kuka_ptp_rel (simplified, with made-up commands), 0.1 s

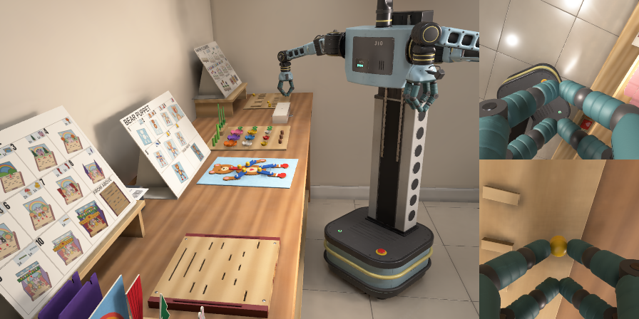R joints 98 132 -110 48 -83 77 -52, -84 -749 823, 1 2 -100, -85 53 0, 11, tips 19 -14 131, 19 13 131, -19 6 130, -19 -7 130. L joints 94 92 -78 128 -80 103 13, 339 352 1005, 0 0 -100, 91 -41 0, 0, tips 19 7 130, 19 -7 130, -19 -8 131, -19 5 130. Torso joints 658. Base. Camera 1485 1026 1343, -52 -77 -37, -81 58 -7

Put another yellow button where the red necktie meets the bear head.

R: PTP_REL {A1 -0.90, A2 0.06, A3 0.76, A4 0.33, A5 0.35, A6 0.44, A7 0.17}
R: GRIP(0.0)
L: PTP_REL {A1 0.01, A2 -0.05, A3 0.01, A4 -0.01, A5 0.01, A6 0.02, A7 0.05}
